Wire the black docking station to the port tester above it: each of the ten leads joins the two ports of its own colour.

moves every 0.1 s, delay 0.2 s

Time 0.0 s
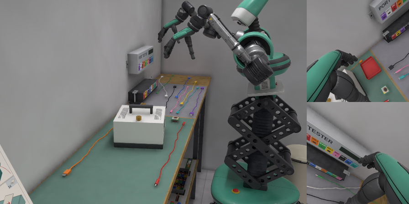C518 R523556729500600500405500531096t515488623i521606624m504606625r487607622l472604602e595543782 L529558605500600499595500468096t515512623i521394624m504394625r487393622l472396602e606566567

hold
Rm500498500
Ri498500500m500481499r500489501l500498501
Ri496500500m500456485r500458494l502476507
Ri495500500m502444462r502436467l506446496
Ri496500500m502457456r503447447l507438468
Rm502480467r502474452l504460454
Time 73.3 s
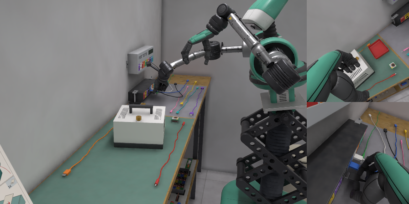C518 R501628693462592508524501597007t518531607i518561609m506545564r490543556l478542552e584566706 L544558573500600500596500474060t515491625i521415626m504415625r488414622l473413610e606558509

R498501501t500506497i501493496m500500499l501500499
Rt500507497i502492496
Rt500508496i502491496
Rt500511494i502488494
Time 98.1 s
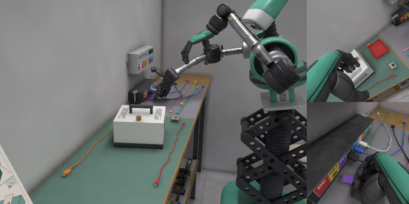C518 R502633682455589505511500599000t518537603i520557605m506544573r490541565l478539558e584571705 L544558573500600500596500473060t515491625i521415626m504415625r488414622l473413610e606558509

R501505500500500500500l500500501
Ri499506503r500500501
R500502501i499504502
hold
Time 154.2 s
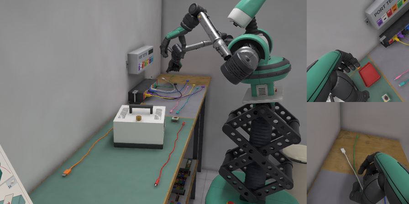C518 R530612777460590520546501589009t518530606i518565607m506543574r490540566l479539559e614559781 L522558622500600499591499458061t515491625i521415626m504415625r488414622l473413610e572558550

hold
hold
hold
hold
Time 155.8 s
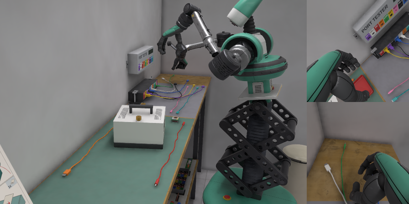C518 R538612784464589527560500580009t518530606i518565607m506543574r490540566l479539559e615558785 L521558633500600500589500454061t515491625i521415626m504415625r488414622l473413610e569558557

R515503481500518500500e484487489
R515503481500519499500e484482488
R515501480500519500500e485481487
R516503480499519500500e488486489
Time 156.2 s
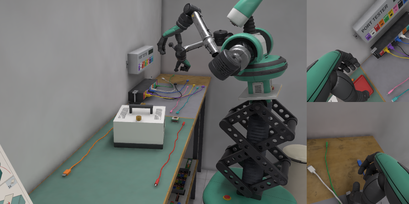C518 R545613776471589536578500562009t518530606i518565607m506543574r490540566l479539559e609553781 L521558633500600500589500454061t515491625i521415626m504415625r488414622l473413610e569558557

R515503481499519500500e489488489
R515504481500519499500e489491489
R515504480500518499500e490494490
R515505480499518499500e492496492
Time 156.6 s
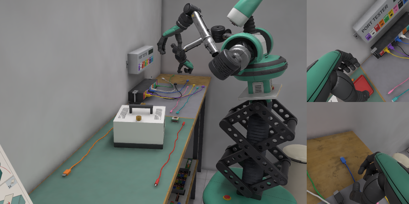C518 R552615768482589542592501539009t518530606i518565607m506543574r490540566l479539559e604548776 L521558633500600500589500454061t515491625i521415626m504415625r488414622l473413610e569558557

R515505480499518500500e492496492
R515505481500518500500e493494492
R515506481500519500500e495493493
R514507481499519500500e495493493
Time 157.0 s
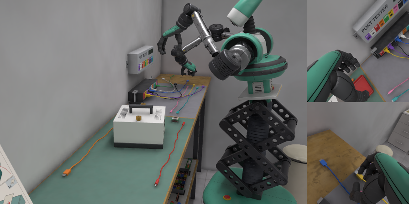C518 R558617760494589545599500513009t518530606i518565607m506543574r490540566l479539559e601546773 L521558633500600500589500454061t515491625i521415626m504415625r488414622l473413610e569558557

R514507481499518500500e497494495
R514508481500518500500
R512513482500517500500
R509518485499515500500
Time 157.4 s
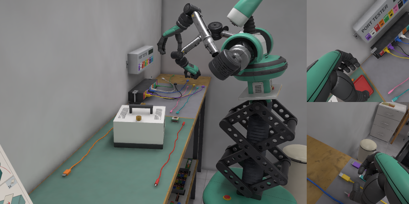C518 R565619752506589545599500487009t518530606i518565607m506543574r490540566l479539559e599544770 L521558633500600500589500454061t515491625i521415626m504415625r488414622l473413610e569558557

R504518492499510500500
R499515498
R498508500
hold
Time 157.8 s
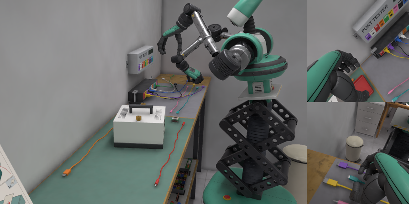C518 R568626747514589543595500469009t518530606i518565607m506543574r490540566l479539559e598549770 L521558633500600500589500454061t515491625i521415626m504415625r488414622l473413610e569558557

hold
hold
R505504500
R509509500
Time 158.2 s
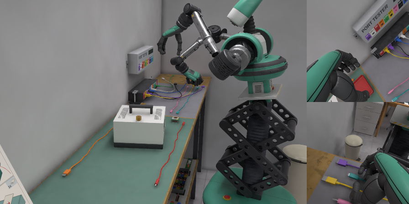C518 R568628747514589543595500469009t518530606i518565607m506543574r490540566l479539559e597549770 L521558633500600500589500454061t515491625i521415626m504415625r488414622l473413610e569558557

R511514501
R509515501
R505514500
R502510500
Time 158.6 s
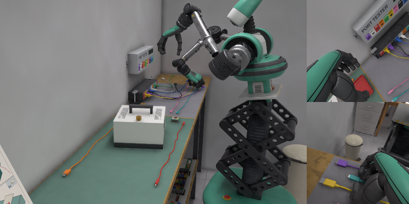C518 R571633747514589543595500469009t518530606i518565607m506543574r490540566l479539559e598551771 L521558633500600500589500454061t515491625i521415626m504415625r488414622l473413610e569558557

R500505500
hold
hold
Rt500502500i500498500
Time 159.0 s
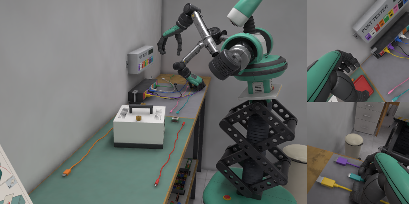C518 R572635747514589543595500469009t518530606i518565607m506543574r490540566l479539559e598553771 L521558633500600500589500454061t515491625i521415626m504415625r488414622l473413610e569558557

Rt499504500i500496500
hold
Rt500504500i501495500
Ri501495500
Rt500502500i501495500
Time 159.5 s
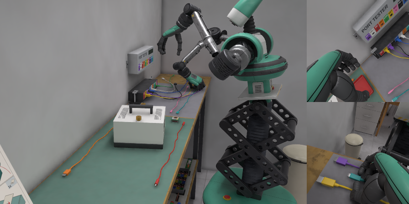C518 R572635747514589543595500469005t517532606i518562608m506543574r490540566l479539559e598553771 L521558633500600500589500454061t515491625i521415626m504415625r488414622l473413610e569558557

Rt500502500i500495500
Rt500498500i500499500
Rt500501498i500497498m500500499r500500499
Rt500504497i501494497m500500497r500500497l500500497
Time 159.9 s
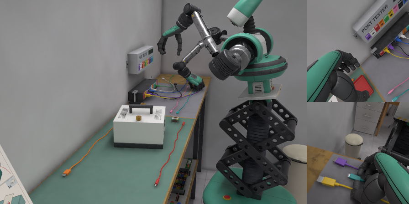C518 R572635747514589543595500469002t518534607i518558608m506543574r490540566l479539559e598553771 L521558633500600500589500454061t515491625i521415626m504415625r488414622l473413610e569558557

R500501500t500507497i501493497l501500497
Rm500500497r500500497
Rm500500497r500500497l501501498
Rm500500497l501501498
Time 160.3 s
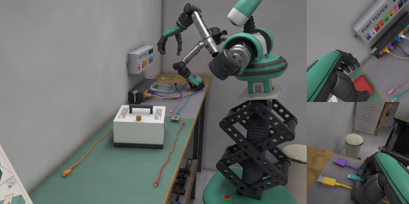C518 R572635747514589543595500469001t518534606i519557608m506543572r490540563l479539557e598553771 L521558633500600500589500454061t515491625i521415626m504415625r488414622l473413610e569558557

Rm500500497r500500497l500500498
Rm500500497r500500497l500500498
hold
Ri501493497m500500497r500501497l500501498
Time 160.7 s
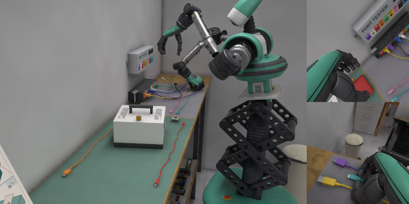C518 R572635747514589543595500469001t518534606i519557608m506543568r490540560l479540554e598553771 L521558633500600500589500454061t515491625i521415626m504415625r488414622l473413610e569558557

hold
R500498500
R500495500m500501498r499501499l500501499
R500491500
R500489500
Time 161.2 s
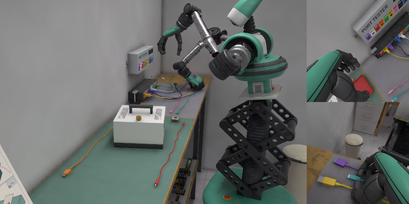C518 R572635747514589543595500469001t518534606i518557608m506543565r490541557l479541552e598552771 L521558633500600500589500454061t515491625i521415626m504415625r488414622l473413610e569558557

R500489500t501507497m500501499r500501499l500500499
R501491500
hold
hold
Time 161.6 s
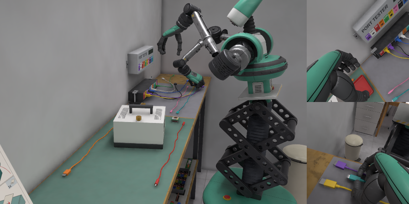C518 R572631747514589543595500469001t518534606i518557608m506545563r490542556l478542551e599550772 L521558633500600500589500454061t515491625i521415626m504415625r488414622l473413610e569558557

hold
R501494499500499500500t501509496i502491495r500501500
R501488498501497500500t501510495i502490494
R495483495501492500500
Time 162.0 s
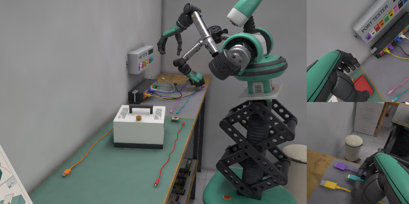C518 R572630747514589543595500470002t518534606i518557608m506545563r490542556l478542551e599549772 L520558633500600500589500454061t515491625i521415626m504415625r488414622l473413610e569558557

R488482491500487500500
R483485489500483499500
R480489489501482499500e486490480
R479492490501481500500e486493480
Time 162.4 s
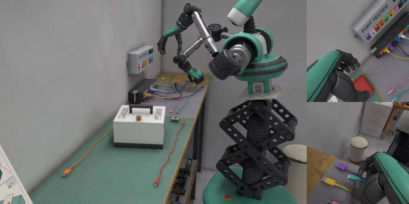C518 R568623744506589545599500486002t518534606i518557608m506545563r490543556l478542551e597546768 L521558633500600500589500454061t515491625i521415626m504415625r488414622l473413610e569558557

R479494490500481500500e488496482
R479495490500481500500e489496482
R478494490501481501500e490495482
R479495490501481501500
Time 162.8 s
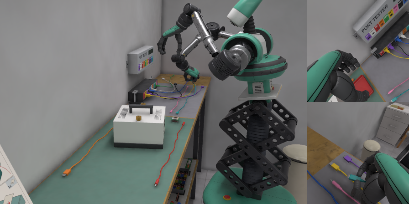C518 R558620740494589545599500513002t518534606i518557608m506545563r490543556l478542551e591544760 L521558633500600500589500454061t515491625i521415626m504415625r488414622l473413610e569558557

R479496490500481500500
R479498490500481500500
R478499490500481500500
R478499491500481501500
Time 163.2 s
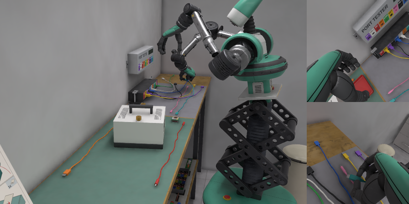C518 R549619735482589543592500540002t518534606i518557608m506545563r490543556l478542551e588542754 L521558633500600500589500454061t515491625i521415626m504415625r488414622l473413610e569558557

R479499491501481501500
R479501490501481501500
R479502490500481500500
R479502491500481500500
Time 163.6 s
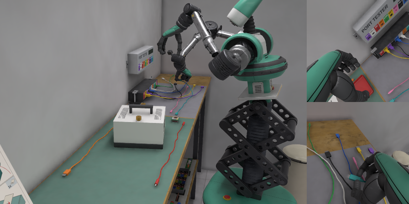C518 R539619731470588537578500563002t518534606i518557608m506545563r490543556l478542551e585542748 L521558633500600500589500454061t515491625i521415626m504415625r488414622l473413610e569558557

R478503490500481501500e498503496
R478504490500481501500e497509498
R478504491500481500500e498507499
R478505491500481500500e499506500
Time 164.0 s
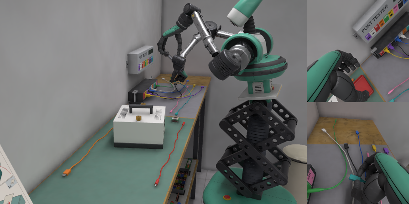C518 R529620727462588527558500582002t518534606i518557608m506545563r490543556l478542551e584543746 L521558633500600500589500454061t515491625i521415626m504415625r488414622l473413610e569558557

R477506491500482501500e498512501
R474510493500484501500e498520503
R473514497500487501500e497527502
R478514500500493501500e499525502
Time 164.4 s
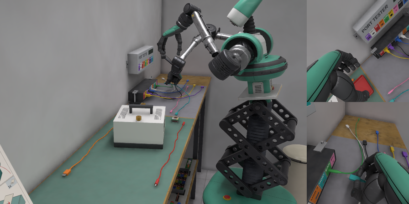C518 R519623723456588517535500594002t518534606i518557608m506545563r490543556l478542551e583548746 L521558633500600500589500454061t515491625i521415626m504415625r488414622l473413610e569558557

R486511502e499522500
R494506502e500513501
R498502501
hold
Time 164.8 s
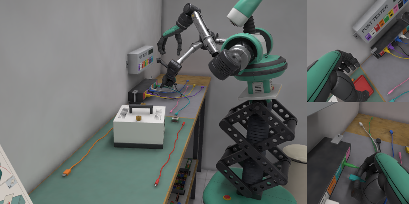C518 R512628723455588514529500596002t518534606i518557608m506545563r490543556l478542551e583557746 L520558633500600500589500454061t515491625i521415626m504415625r488414622l473413610e569558557

hold
R498500501500499500500
R495500501e500506500
R492500502499499499500e500509500
R492500502e500509499
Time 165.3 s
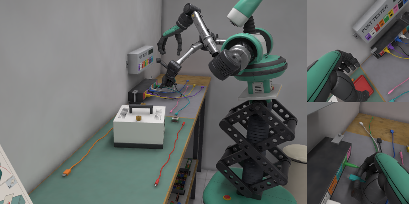C518 R511628723454588514529500596002t518534606i518557608m506545563r490543556l478542551e583558746 L521558633500600500589500454061t515491625i521415626m504415625r488414622l473413610e569558557

R493500502e500508499
R494501502e500508499
R495501501e500508499
R496501502e500507500
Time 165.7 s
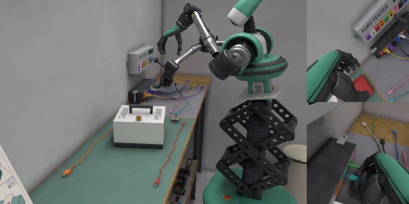C518 R508628724455589513528500596002t518534606i518557608m506545563r490543556l478542551e583561746 L521558633500600500589500454061t515491625i521415626m504415625r488414622l473413610e569558557

hold
hold
hold
hold
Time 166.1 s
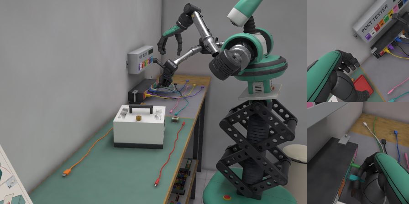C518 R507628724455588513528500596002t518534606i518557608m506545563r490543556l478542551e583563746 L521558633500600500589500454061t515491625i521415626m504415625r488414622l473413610e569558557

R497500502500501500500t502516491i503485490m500500501l501500501
R495501503500503500500t503523485i505479484r500500501e499507495
R493501503500505500500t503524484i505478483e499510493
R492502504500505500500t505524484r499500500e499510492
R492502504499504500500m500500499r500500499l500500499e499509493
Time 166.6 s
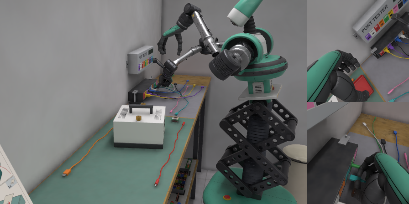C518 R507628724456589515531500595001t516535606i519557608m506545563r490543557l478542551e582565744 L521558633500600500589500454061t515491625i521415626m504415625r488414622l473413610e569558557

R492502504499503501500e500507495
R493502504e499505497
hold
R495502504500500500500
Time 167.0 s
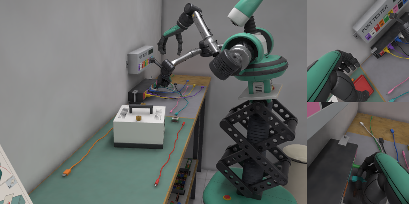C518 R505628724456588517536500593001t514535606i519557608m506545563r490543556l478542551e582568741 L521558633500600500589500454061t515491625i521415626m504415625r488414622l473413610e569558557

R496502504
Rt508522486i505479484
R498502503t507519489i504482487
R500501501t507516491i503484490e502504503
R503500500t507515492i503486491e502507503
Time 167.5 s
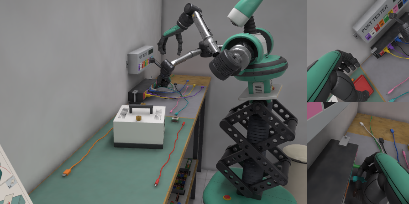C518 R505628724456588517536500593001t514535606i519557609m506545563r490543556l478542551e582568742 L521558633500600500589500454061t515491625i521415626m504415625r488414622l473413610e569558557

R504500499t507513493i503487492e502507503
Rt503513493
R502500499t501512494i503488493
hold
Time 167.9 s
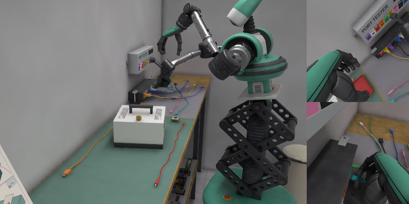C518 R506628724457588517536500593001t519534606i518557608m506545563r490543556l478542551e583570743 L520558633500600500589500454061t515491625i521415626m504415625r488414622l473413610e568558557

Ri502489494
Rt501511495
hold
hold
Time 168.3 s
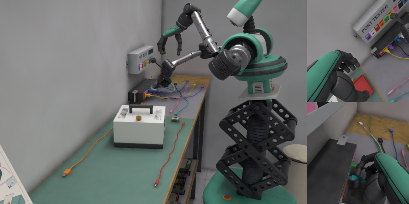C518 R507628724456588517536500593001t517535606i520557609m506545563r490543556l478542551e583570743 L520558633500600500589500454061t515491625i521415626m504415625r488414622l473413610e569558557

hold
Rt502511494
Ri502490494
hold
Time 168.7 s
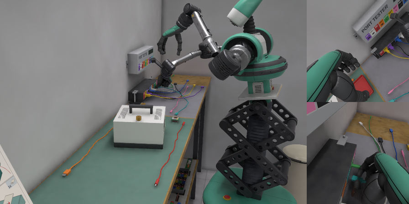C518 R507628724456588517536500593001t517534607i518557609m506545563r490543556l478542551e583570743 L521558633500600500589500454061t515491625i521415626m504415625r488414622l473413610e569558557

R500500501501500499500
R499500501503499497500
R498500501503498497500
R498500501503499498500
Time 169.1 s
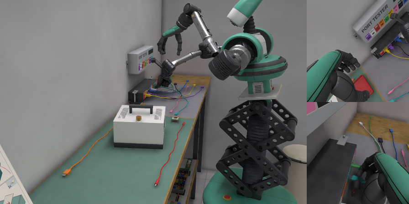C518 R507628724457589518536499593001t517534607i518557609m506545563r490543556l478542551e582570742 L521558633500600500589500454061t515491625i521415626m504415625r488414622l473413610e569558557

R498500502
R497499501
R497500501
hold
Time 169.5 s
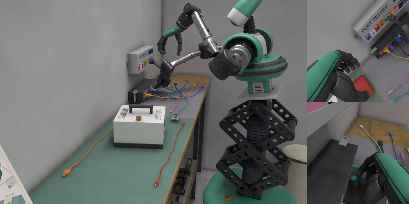C518 R506628725460589520535495594001t517535607i518557609m506545563r490543556l478542551e582570740 L521558633500600500589500454061t515491625i521415626m504415625r488414622l473413610e569558557

hold
hold
R500500501t504510495
R500500502
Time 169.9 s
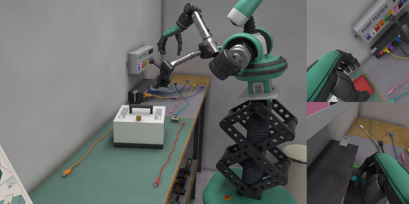C518 R506628725459589520535495594001t517535606i518557609m506545563r490543556l478542551e582570740 L521558633500600500589500454061t515491625i521415626m504415625r488414622l473413610e569558557

R499500502
R497500502
Rt500511495
hold
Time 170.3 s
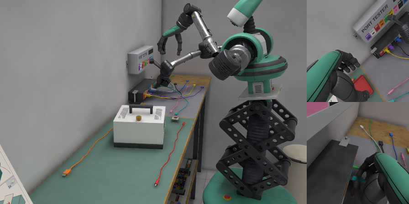C518 R506628725460589520535495594001t518534607i518557609m506545563r490543556l478542551e582570740 L521558633500600500589500454061t515491625i521415626m504415625r488414622l473413610e569558557

hold
hold
hold
hold
